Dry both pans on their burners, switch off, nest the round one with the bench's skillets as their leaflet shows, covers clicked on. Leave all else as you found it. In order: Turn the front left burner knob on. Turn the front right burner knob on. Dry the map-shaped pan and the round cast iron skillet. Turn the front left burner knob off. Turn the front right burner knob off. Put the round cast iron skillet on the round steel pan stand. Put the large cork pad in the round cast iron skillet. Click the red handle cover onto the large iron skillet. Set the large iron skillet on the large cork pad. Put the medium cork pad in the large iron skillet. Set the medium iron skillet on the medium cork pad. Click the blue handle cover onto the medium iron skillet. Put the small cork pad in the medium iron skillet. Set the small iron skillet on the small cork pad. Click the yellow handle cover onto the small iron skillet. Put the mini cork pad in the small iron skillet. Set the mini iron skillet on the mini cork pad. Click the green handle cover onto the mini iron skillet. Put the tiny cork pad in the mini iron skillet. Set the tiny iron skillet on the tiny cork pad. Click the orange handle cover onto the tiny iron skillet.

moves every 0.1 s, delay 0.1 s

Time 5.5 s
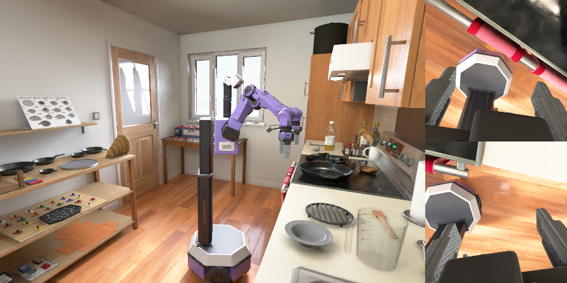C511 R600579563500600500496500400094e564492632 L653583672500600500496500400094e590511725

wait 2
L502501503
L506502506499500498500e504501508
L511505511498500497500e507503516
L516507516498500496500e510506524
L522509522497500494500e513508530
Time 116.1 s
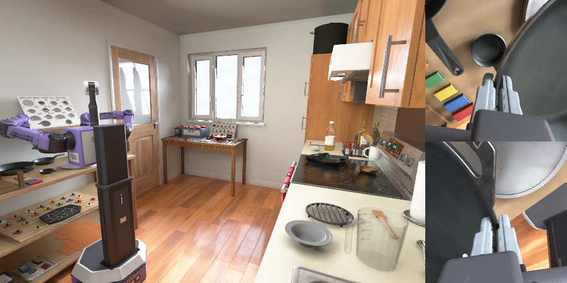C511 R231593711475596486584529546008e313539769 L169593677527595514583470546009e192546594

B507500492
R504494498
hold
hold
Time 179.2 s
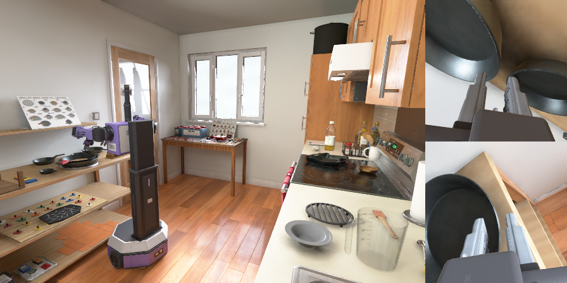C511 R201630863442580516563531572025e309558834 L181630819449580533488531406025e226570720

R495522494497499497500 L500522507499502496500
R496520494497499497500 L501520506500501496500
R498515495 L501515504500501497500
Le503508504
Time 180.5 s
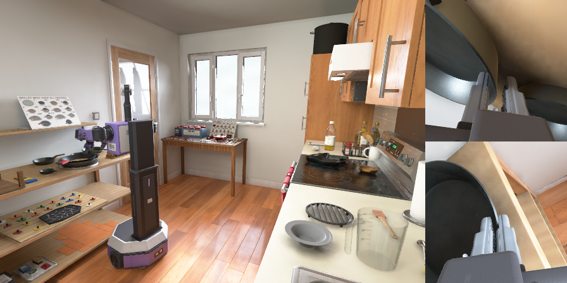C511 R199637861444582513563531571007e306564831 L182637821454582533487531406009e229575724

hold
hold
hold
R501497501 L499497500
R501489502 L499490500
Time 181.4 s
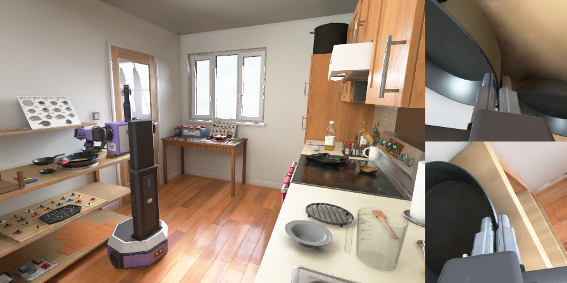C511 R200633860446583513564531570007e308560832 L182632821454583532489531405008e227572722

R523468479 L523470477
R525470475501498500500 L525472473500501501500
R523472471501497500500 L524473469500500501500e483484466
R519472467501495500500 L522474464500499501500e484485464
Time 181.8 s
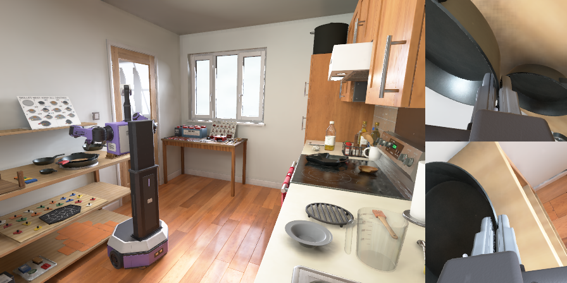C511 R206626855445583513564531571007e312550834 L188625814454582532490531406008e223567715

R513473461500493501500 L518475458500497501500e486483462
R506474456500492501500 L514476451500495501500e487481458
R501475451500490501500 L512477446499494501500e489481455
R497475449501489500500 L510477442499493501500e491482453
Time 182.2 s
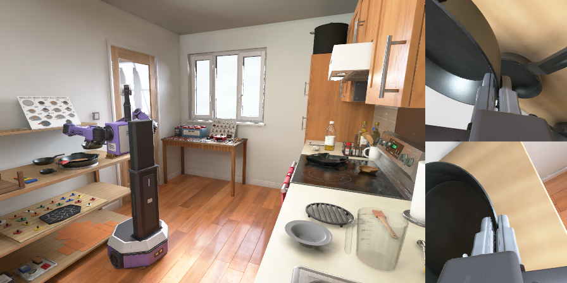C511 R209619843445583510560531574007e316540833 L194619802452582530494532405008e218562703

R496475447501489501500 L509477441499492501500
R495475446501488501500 L509477440499492501500
R495475446501488501500e497489490 L509477441499491501500
R495475446501488501500 L510477441499491501500
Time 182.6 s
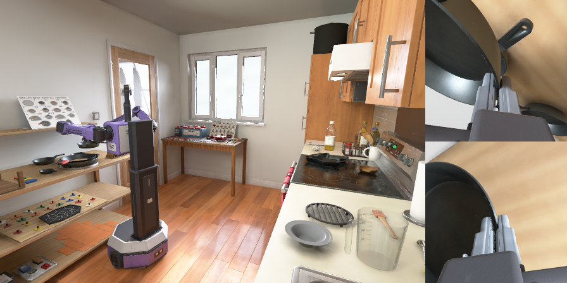C511 R207612824444583504551531580007e315533828 L196611781449583524505531405008e216555685

R496479455500490501500 L508481451499493501500
R497484470 L506487467
hold
hold
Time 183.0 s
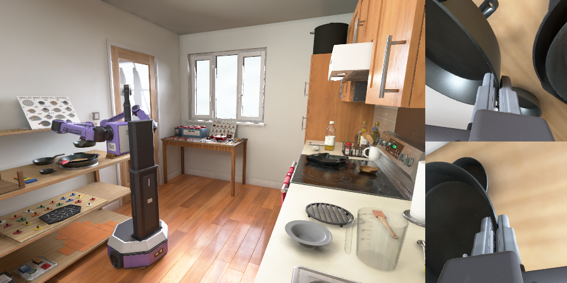C511 R206608813444583500546531583007e314531825 L198607770448583521512531406008e216552676

hold
R501495500501498501500
R502494499
hold
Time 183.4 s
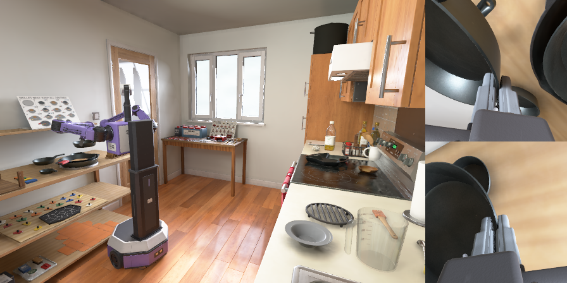C511 R206608813444583500545531584007e314531825 L198608769448583520513531406008e216552675

hold
B500500505
B501500518
R501495499 L501496498 B501500537
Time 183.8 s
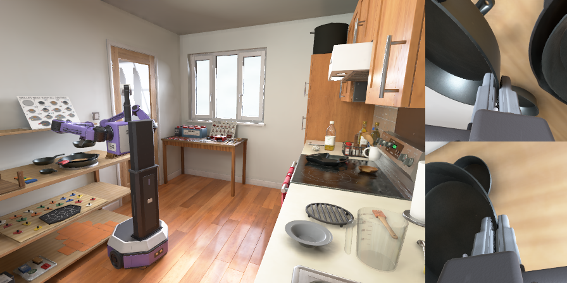C511 R205608812444583499544531584007e314531825 L198607768448583520513531406008e216552675

L500497496e499505496 B502500553
R499496496 Le500503497 B502500561
L500497496500501501500 B502500561
B502500554
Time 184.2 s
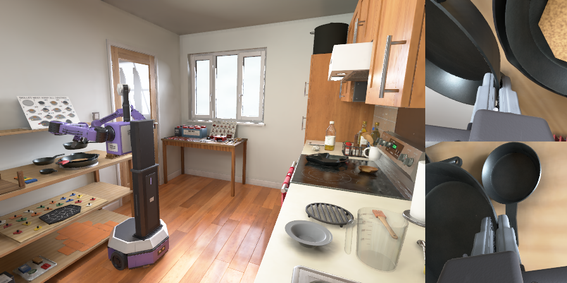C511 R191608790445583491531531590007e299531821 L191608746445583511528531409008e223553659

R503495502500498501500 B502500540
B501500522
R503496503 L503497502
R503496504
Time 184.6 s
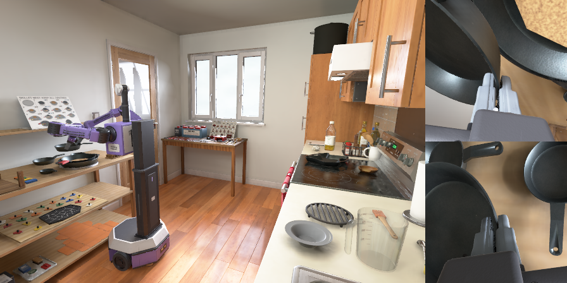C511 R185608775446583485521531593007e286531816 L189607731444583506537531413008e231553645

R503496503 L503497502
L502497500
hold
hold
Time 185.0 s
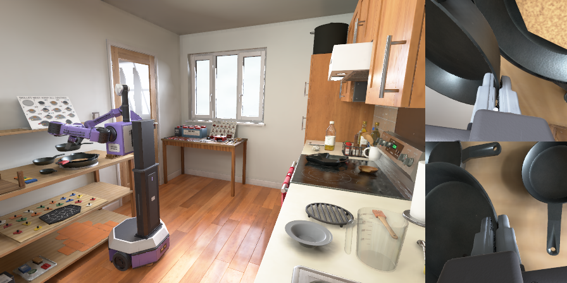C511 R185608776446583485521531593007e286531816 L189607732444583506537531412008e231552646

hold
hold
R510498492500492501500 L521498493500494501500
R519499484500485501500 L540500486500487501500
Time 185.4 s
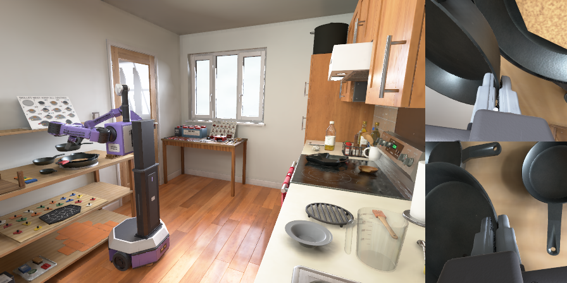C511 R185608776446583485521531593007e286531816 L189607732444583506537531413008e231552646

R525500476500479501500 L556501481499482501500e504482503
R528500473500476502500 L561502480499480501500
R527502471500475502500 L562503480499479500500
R527504469500475501500 L560505481499479500500
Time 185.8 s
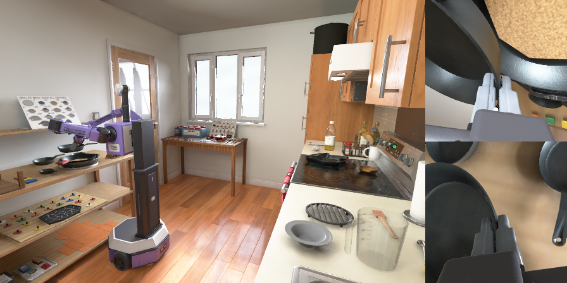C511 R193609767451582473499531595007e288533822 L207609725444582492556531424008e233546648

R526505468500475501500 L559505482499479500500e505472522
R526505467500476501500 L558505483499479500500
R526506467499477501500e496521511 L555507484499480500500
R524508470499479501500 L550509486499482500500
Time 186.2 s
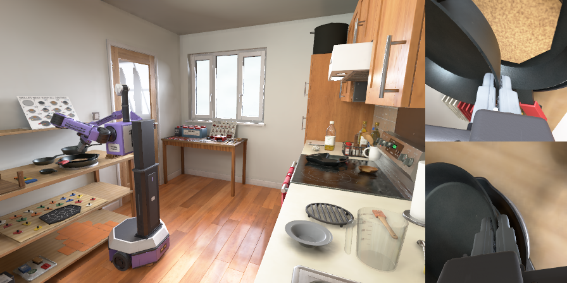C511 R199611759458583463479531593007e288537824 L222611721447583481572531437008e234539653

R519514476499483501500 L538516489499487500500
R513520483500488501500 L526522493499491500500
R507527491 L515528495e493509519
R504530495 L509530497e490516516
